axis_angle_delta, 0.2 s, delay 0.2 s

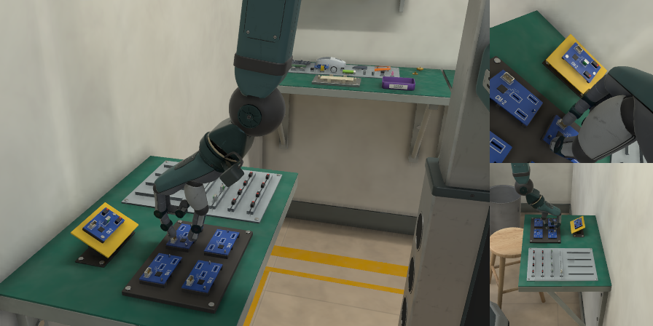R 54 -503 33, 0 -1 -100, -4 -100 1, 9, tips 15 29 125, 16 64 126, 7 44 74. Base. Camera 627 -255 427, -88 -23 -41, -25 97 0

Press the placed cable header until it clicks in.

position: -0.1 -0.1 2.1; rotation: 1.00 0.02 0.01 0.6; gripper: 1.0; thumb: 0.0 0.0 0.0; index: 0.0 0.1 0.0; middle: 0.0 0.0 0.0
base: 0.0 0.0 0.0
